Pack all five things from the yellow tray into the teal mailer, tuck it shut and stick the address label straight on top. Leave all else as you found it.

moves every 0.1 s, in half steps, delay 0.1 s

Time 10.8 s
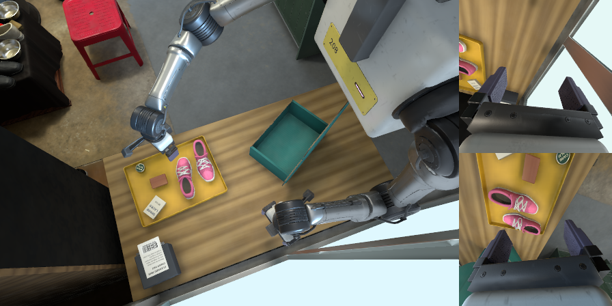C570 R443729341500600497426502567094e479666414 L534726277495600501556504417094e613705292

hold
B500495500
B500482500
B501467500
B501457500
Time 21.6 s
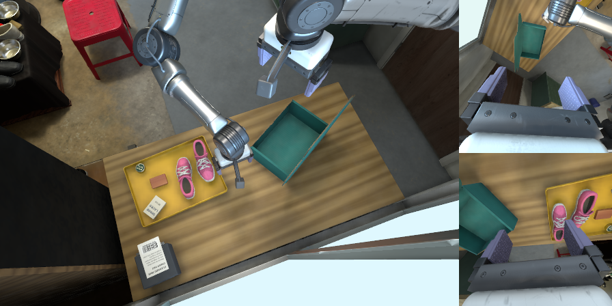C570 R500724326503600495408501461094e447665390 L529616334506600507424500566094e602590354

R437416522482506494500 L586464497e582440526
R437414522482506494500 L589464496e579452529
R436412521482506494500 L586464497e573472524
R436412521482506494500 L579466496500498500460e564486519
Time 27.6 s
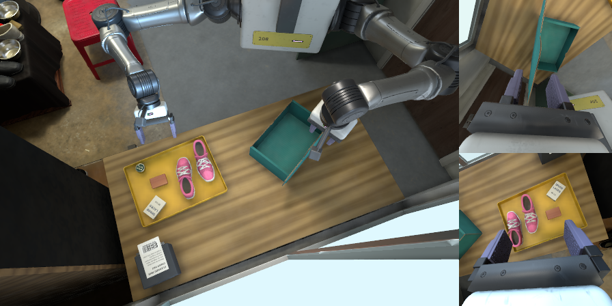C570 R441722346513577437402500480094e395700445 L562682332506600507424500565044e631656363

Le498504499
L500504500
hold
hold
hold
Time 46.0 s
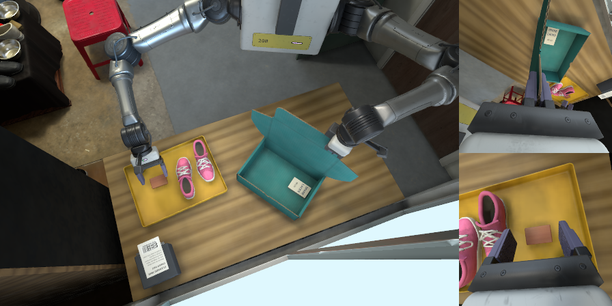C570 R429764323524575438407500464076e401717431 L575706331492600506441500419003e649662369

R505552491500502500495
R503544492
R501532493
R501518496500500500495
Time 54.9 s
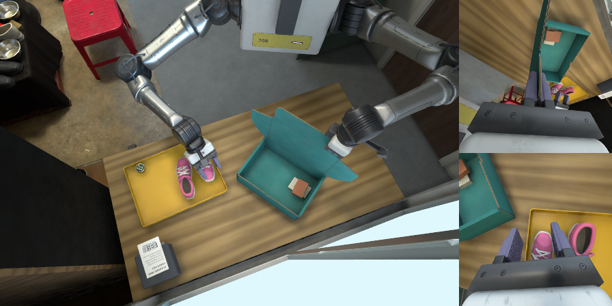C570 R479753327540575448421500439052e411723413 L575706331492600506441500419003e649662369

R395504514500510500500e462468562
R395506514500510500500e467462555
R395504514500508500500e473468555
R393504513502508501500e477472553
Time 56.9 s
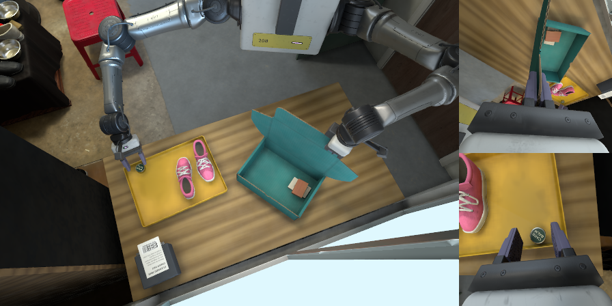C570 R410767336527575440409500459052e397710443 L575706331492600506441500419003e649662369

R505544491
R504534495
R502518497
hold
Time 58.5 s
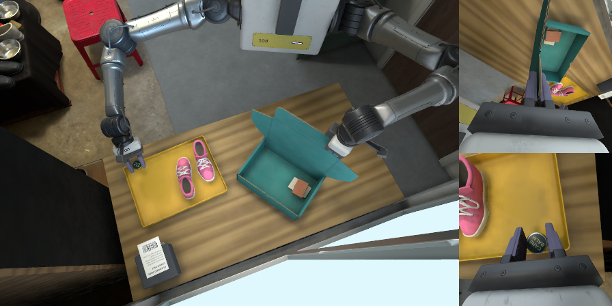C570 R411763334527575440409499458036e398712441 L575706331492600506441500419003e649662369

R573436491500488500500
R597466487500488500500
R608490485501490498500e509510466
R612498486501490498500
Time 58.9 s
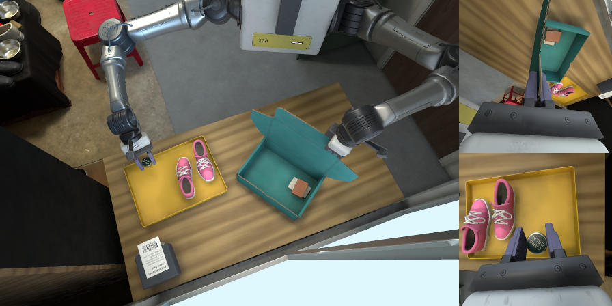C570 R431751332533576443413500450036e398710437 L575706331492600506441500419003e649662369

R612498486500490500500
R612500486500490500500
R612500486500490500500
R612498486500490500500
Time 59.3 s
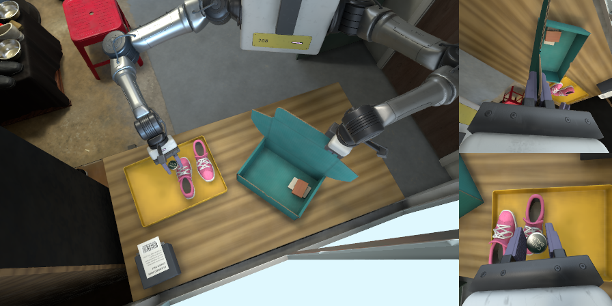C570 R452751329536576446417500444036e401714430 L575706331492600506441500419003e649662369

R611498488498490499500
R609498487498490499500e535524439
R609500487501490498500e542524434
R611498485500490500500e546522432
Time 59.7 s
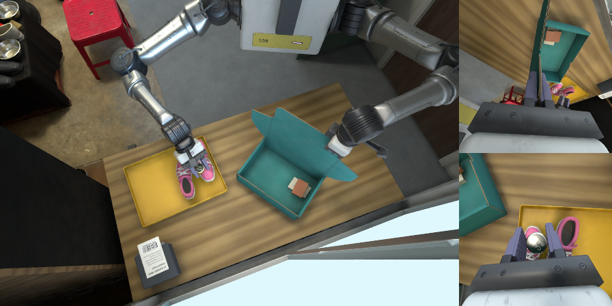C570 R476751326540575448421500438036e408720417 L575706331492600506441500419003e649662369

R612498486500490500500
R611498488500490500500
R611500488500492500500
R612500486500492500500
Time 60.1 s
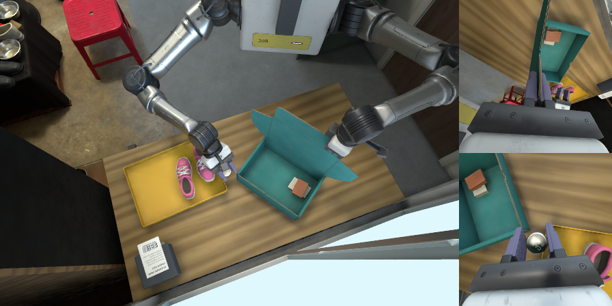C570 R504751323544576452426500432036e422726399 L575706331492600506441500419003e649662369

R611498485500490500500
R609498487500490500500
R609498487500490500500e577504444
R611498488498490499500
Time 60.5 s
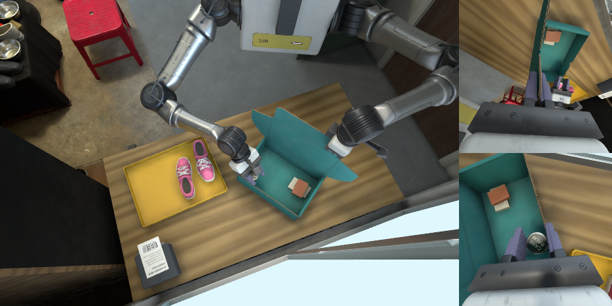C570 R528751320548576455432500427036e439729385 L575706331492600506441500419003e649662369

R609498487498492499500
R611498488500492500500
R611498488500490500500
R608498488500490500500
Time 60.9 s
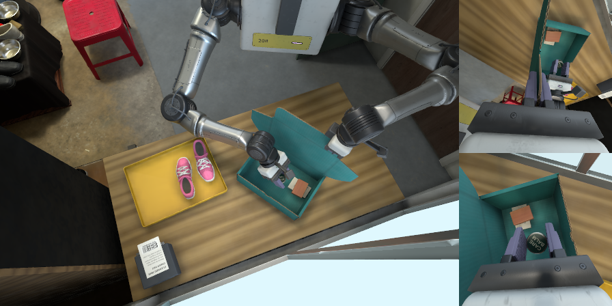C570 R552750317551576459437500422036e459729375 L575706331492600506441500419003e649662369

R601500488500492500500
R576510491498494499500
R545520494498496499500
R516516500
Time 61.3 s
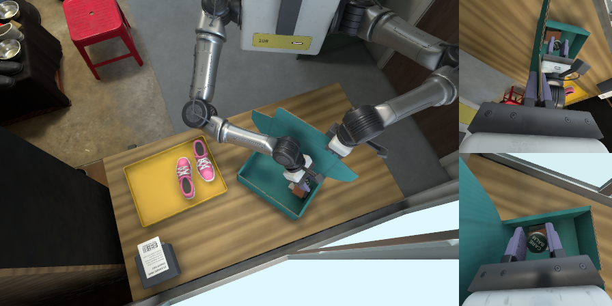C570 R569752314553575461441500420036e472729371 L575706331492600506441500419003e649662369

hold
R498500499
hold
R500504500
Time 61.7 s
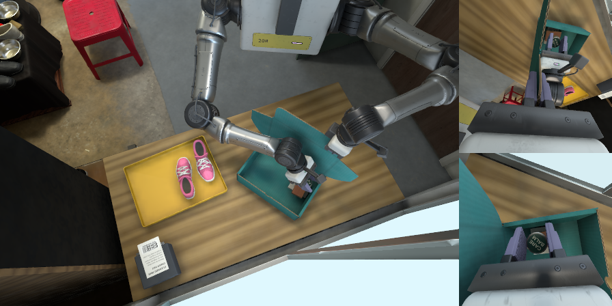C570 R570753314553575461441500419036e474730372 L575706331492600506441500419003e649662369

R500522500
R498544499
R500554500
R500552500
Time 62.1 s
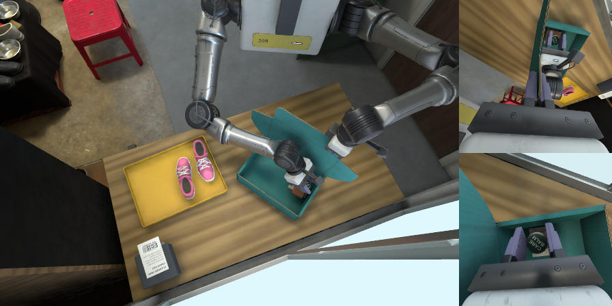C570 R570759314553575461441500419036e475732373 L575706331492600506441500419003e649662369

R500542500
R500530500500500500512
R500514500
hold
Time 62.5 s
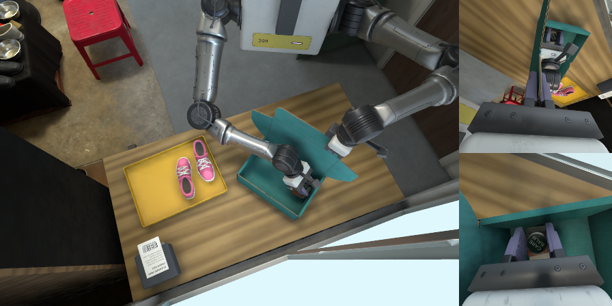C570 R570768314553575461441500419036e475737375 L575706331492600506441500419003e649662369

R500500500
hold
hold
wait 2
R500478500
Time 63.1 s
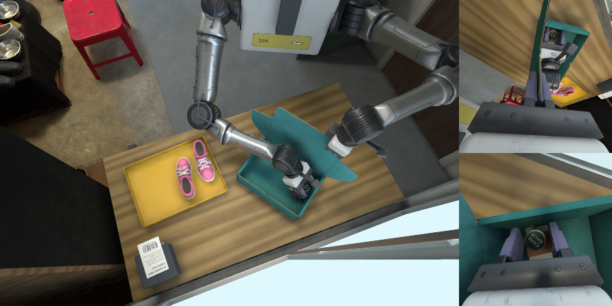C570 R570768314553575461441500419048e475737375 L575706331492600506441500419003e649662369

R497454500500500500526
R488430499
R474422500500504500500
R444442504502510501500
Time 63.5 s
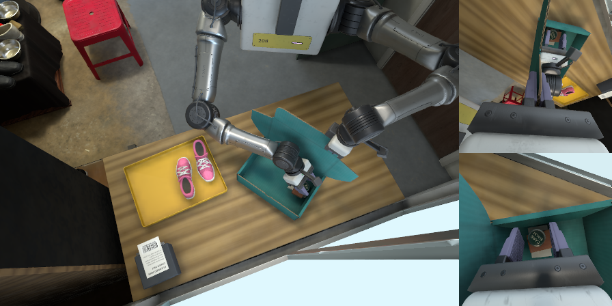C570 R569759315553575461441500419048e474733373 L575706331492600506441500419003e649662369

R410472508502516501500
R393494510500520500500e411498527
R390504511500520500500
R391506509502518501500
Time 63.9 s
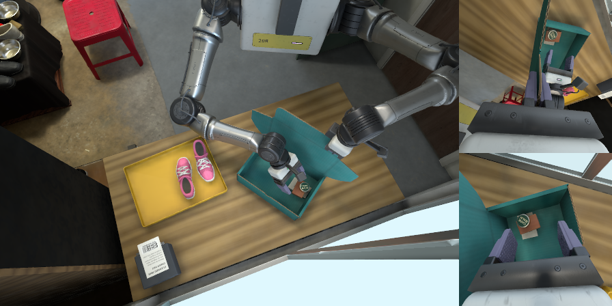C570 R552751316548576456432500427074e459730376 L575706331492600506441500419003e649662369

R391506509502518501500
R391506509500520500500
R390508511500520500500
R391506509502520501500
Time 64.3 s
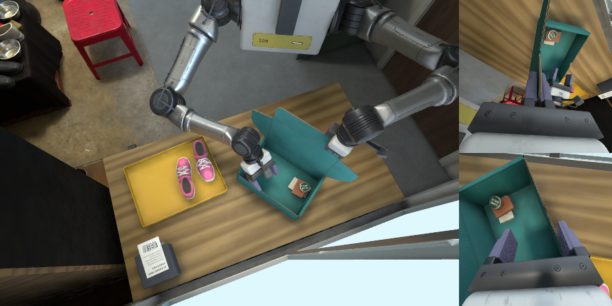C570 R528752318541576449422500437074e441731385 L575706331492600506441500419003e649662369

R391506509502520501500
R391506509502520501500e431484555
R391508509500520500500
R391506509500518500500
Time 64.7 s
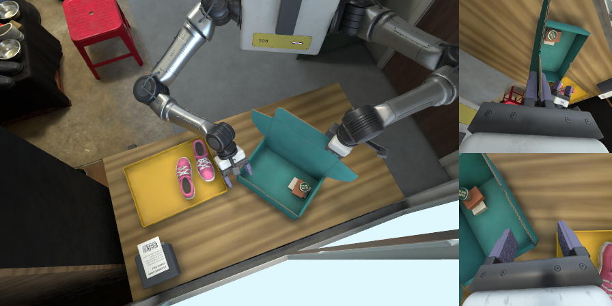C570 R504753321532576444414500450074e425729397 L575706331492600506441500419003e649662369

R390506511502518501500
R390506511502520501500
R391504509500520500500
R393506510500520500500
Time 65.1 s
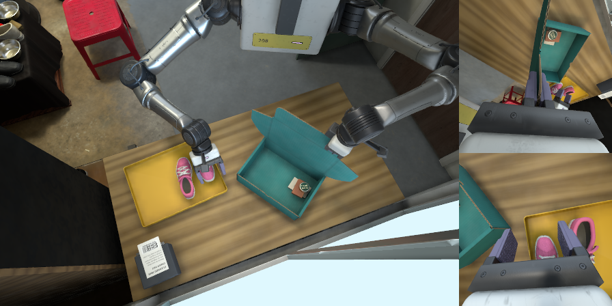C570 R477755323523577440407500464074e411724414 L575706331492600506441500419003e649662369

R399506510500518500500e463470550
R420508508502514501500
R444508504502512501500
R473508502
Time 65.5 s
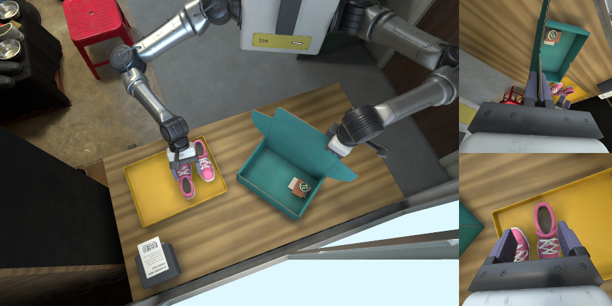C570 R459756325516577438403500475074e406720422 L575706331492600506441500419003e649662369

hold
hold
hold
hold
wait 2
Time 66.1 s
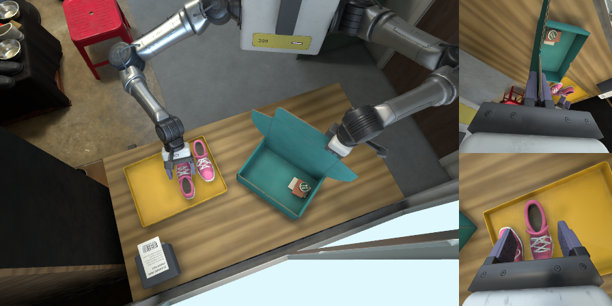C570 R455757326514577438402500478074e405720423 L575706331492600506441500419003e649662369

R501500498
hold
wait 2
R501520496500498500500
R502540491500496500500
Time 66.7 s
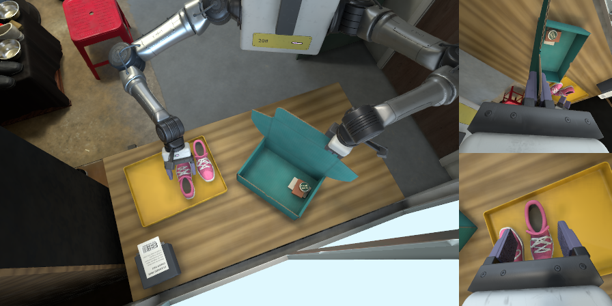C570 R455757325514577438403500478074e405720423 L575706331492600506441500419003e649662369

R501552488500496500500
R501552488500496500493
R502544491
R502534494
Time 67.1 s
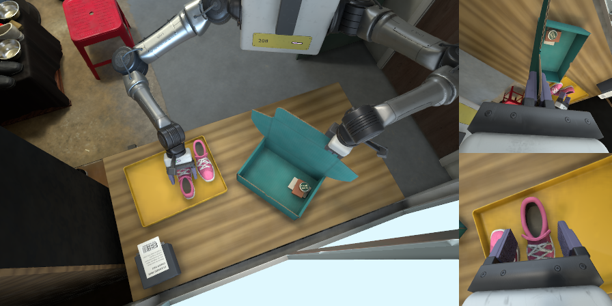C570 R456768323516577439403500475074e407725421 L575706331492600506441500419003e649662369

R501518496
R498506499500500500493
hold
R500498500500500500493
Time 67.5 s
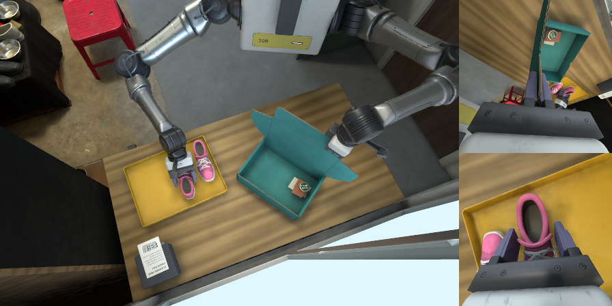C570 R456771322516577439403500475060e408726421 L575706331492600506441500419003e649662369

hold
R500500500498500499493
R500500500
hold
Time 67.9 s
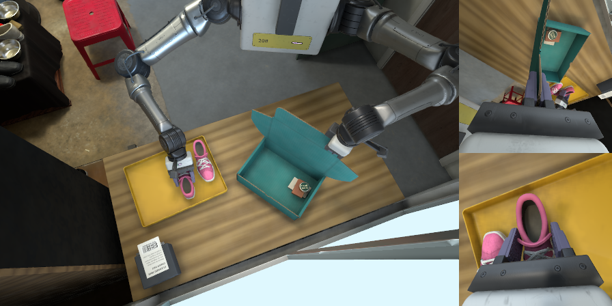C570 R456771322516577438403500475051e408726421 L575706331492600506441500419003e649662369

R500500500502500501493
hold
hold
R500478500500500500493
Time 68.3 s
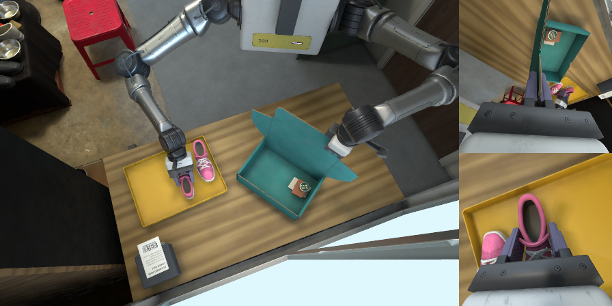C570 R456771322516577439403500475045e408726421 L575706331492600506441500419003e649662369

R502454501500498500500
R501424498498492499500
R508408499498486499500
R534412499500478500493
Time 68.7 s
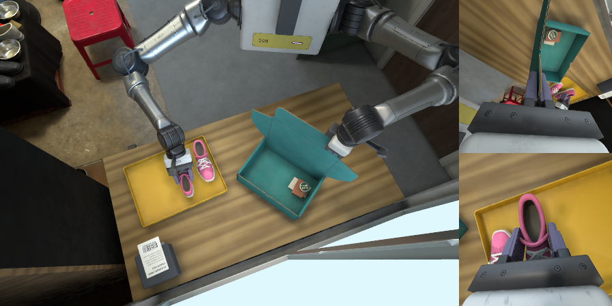C570 R456762322518577439404500472043e407723421 L575706331492600506441500419003e649662369

R565432498500474500504e511478463
R591460495500476500500
R605482496500476500500
R611496495500478500500
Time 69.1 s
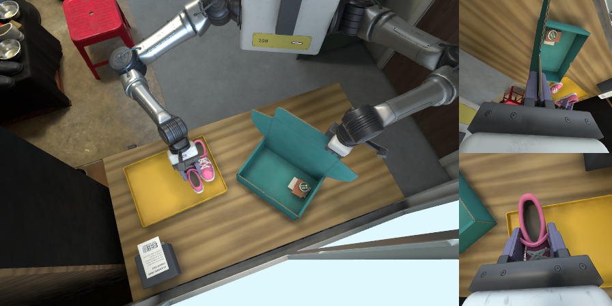C570 R468747322528577443410500456042e408718415 L575706331492600506441500419003e649662369

R609498497500478500500
R609498497500478500500
R609496497500478500500
R609496497498480499500e556508442
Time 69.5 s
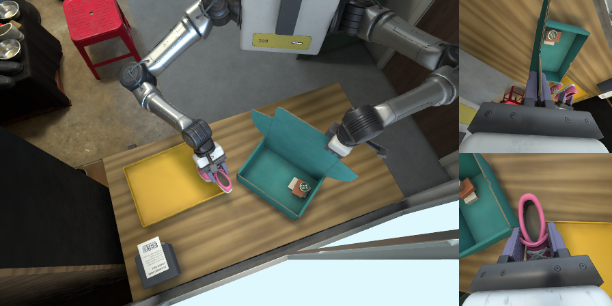C570 R495747321538577449420500440043e421724399 L575706331492600506441500419003e649662369

R608498495500480500500
R606498497500478500500
R608496498500478500500
R606496497500480500500
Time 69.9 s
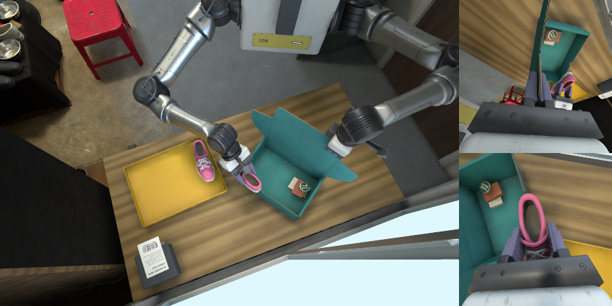C570 R519746320546577456431500428043e435725387 L575706331492600506441500419003e649662369

R598498498500480500500
R572510498500484500500
R543518500500492497500
R517514501
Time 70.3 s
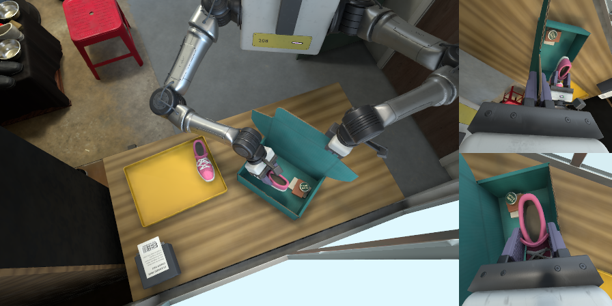C570 R538748320551577462441500420043e447727380 L575706331492600506441500419003e649662369

R503506500500500500500
R498500499
hold
hold
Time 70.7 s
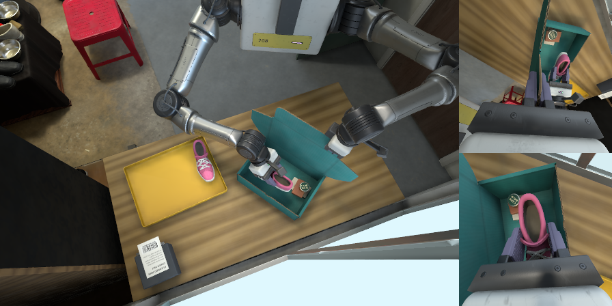C570 R539749320552577462441500419043e447728380 L575706331492600506441500419003e649662369

hold
hold
R497500500
hold
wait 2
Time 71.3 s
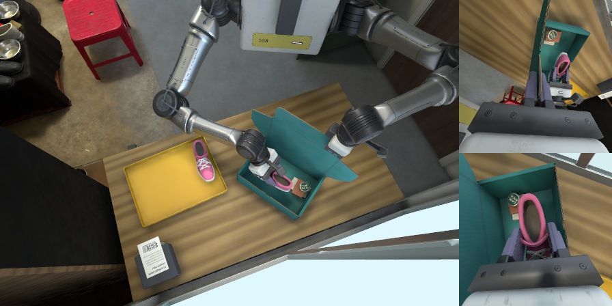C570 R539749320552577462441500419043e447728380 L575706331492600506441500419003e649662369

R500520500
R502542501
R502564501
R502574501
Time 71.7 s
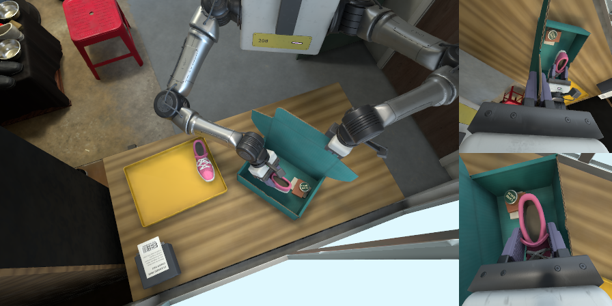C570 R539757320552577462441500419043e447732382 L575706331492600506441500419003e649662369

R500568500
R500550500
R500536500
R500526500500500500523
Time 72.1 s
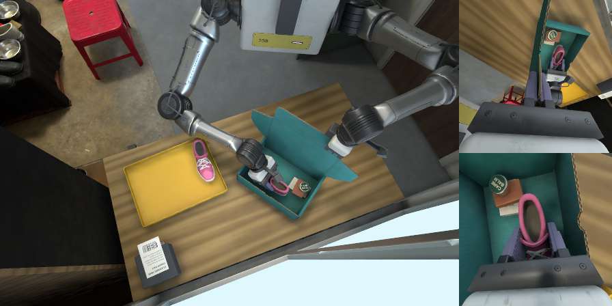C570 R539769320552577462441500419043e448738384 L575706331492600506441500419003e649662369

R500514500
hold
hold
hold
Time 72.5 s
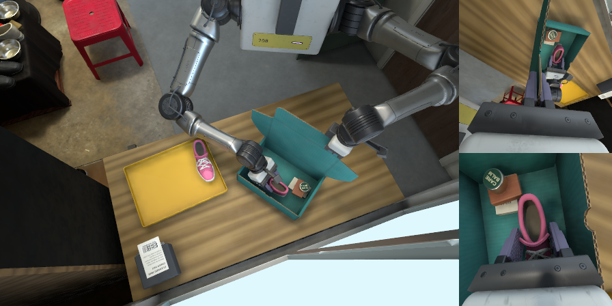C570 R539771320552577462441500419053e449739385 L575706331492600506441500419003e649662369

hold
hold
hold
R500480500e496484492
R500456500
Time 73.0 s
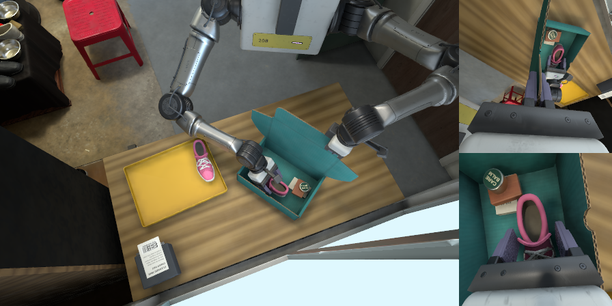C570 R539771320552577462441500419066e448737384 L575706331492600506441500419003e649662369

R498432499
R492422501502502501507
R464428510506508505500
R434448522511516509500
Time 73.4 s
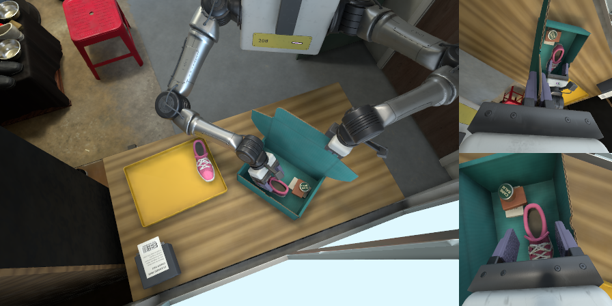C570 R538756321551578462440500420066e445730382 L575706331492600506441500419003e649662369

R413476531514522511500
R402500535517524511500
R398512537519526512500
R398512537517526514500
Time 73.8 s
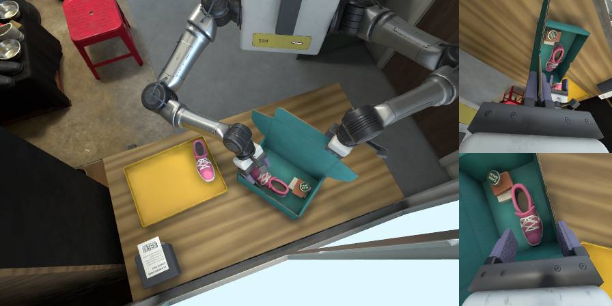C570 R521752326540584463429503430073e435726387 L575706331492600506441500419003e649662369

R399512535517526514500
R399512535517526514500
R398512537519526512500e447478548
R399512538519526512500e449474549
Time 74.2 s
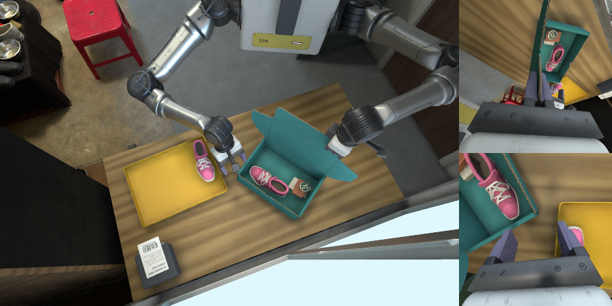C570 R499754334524592468416503445073e422723397 L575706331492600506441500419003e649662369

R400510536517524514500
R407510534516524512500
R429510526513520510500
R454510517509512507500
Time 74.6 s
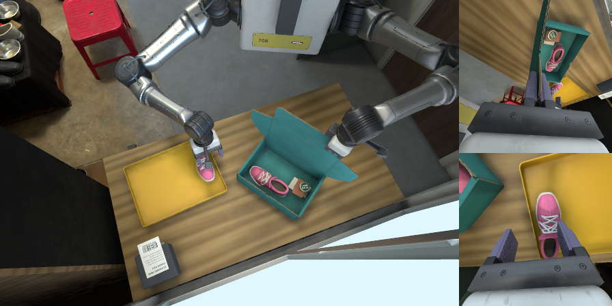C570 R475756343509597478406501465073e411717410 L575706331492600506441500419003e649662369

R478506508505506504500
R493502502
hold
hold
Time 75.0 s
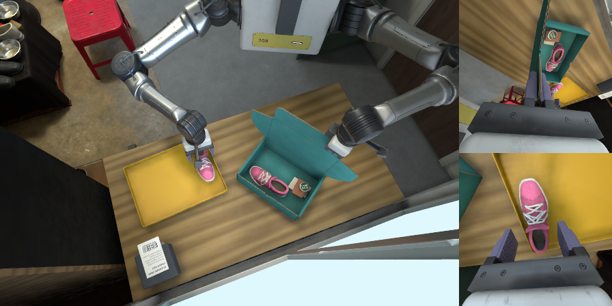C570 R471758345506598480405500468073e410717411 L575706331492600506441500419003e649662369

hold
R502520494
R503540490500502500500
R505550487
R504550485500502500493
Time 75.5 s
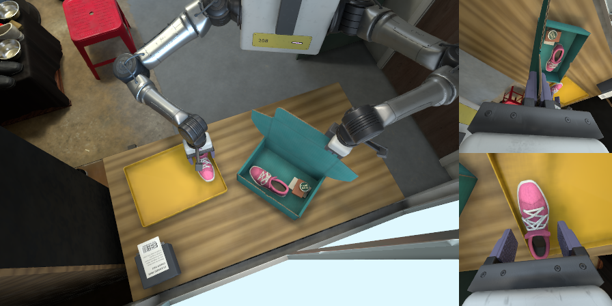C570 R472764343506598480405500469073e412720410 L575706331492600506441500419003e649662369

R501544488
R502532494
R501518498
hold
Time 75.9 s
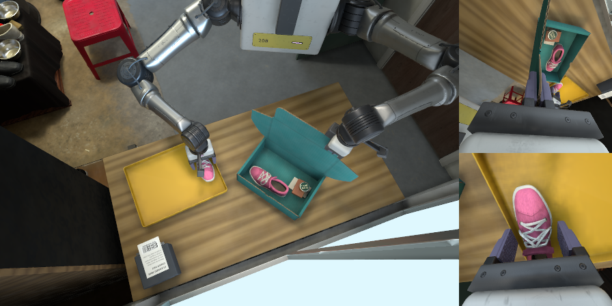C570 R472772341506598481405500470066e413723410 L575706331492600506441500419003e649662369

R498500499500500500493
hold
R500498500500500500493
hold
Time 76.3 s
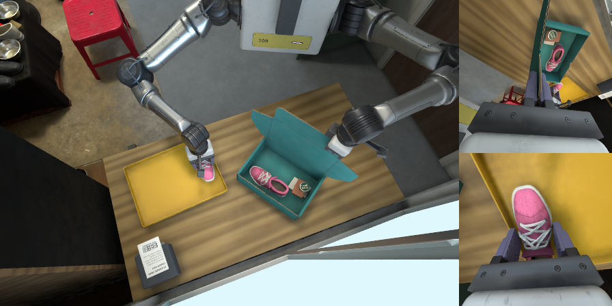C570 R472772341506598481405500470052e413723410 L575706331492600506441500419003e649662369

R501498498500500500493
hold
hold
R500500500500500500493
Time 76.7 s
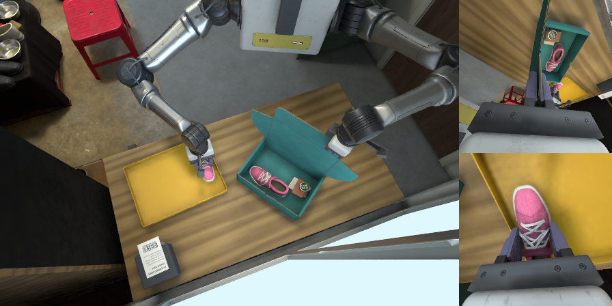C570 R472772341506598481405500470048e413723409 L575706331492600506441500419003e649662369

R500496500
R500476500
R498452499498498499493
R501426498498492499500
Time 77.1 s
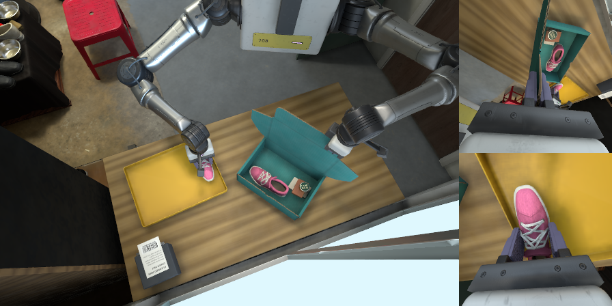C570 R472768341506598481405500469044e413723409 L575706331492600506441500419003e649662369

R508408499500484500493
R536412496500478500500e509466469
R568434495498474499500e524474453
R593462494498474499500e544496440
